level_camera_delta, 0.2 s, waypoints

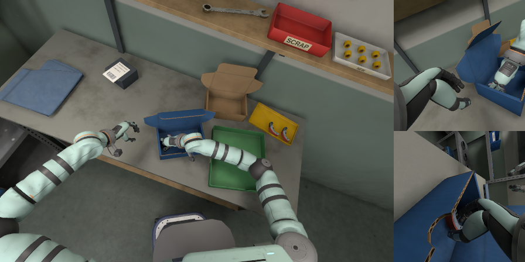R 3 886 343, 3 89 46, -100 4 -2, 28, tips 12 19 104, 18 59 106, 4 60 105. L -143 757 310, 45 89 6, -22 17 -96, 24, tips 13 -21 105, 18 -57 105, 3 -58 105. Base. Camera 1757, 13 90 41, 99 -15 0

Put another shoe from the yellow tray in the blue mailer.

R503466499500500500501t500500500i500500500m500500500 L500500500t501501500i500500500m500501500 B500500500
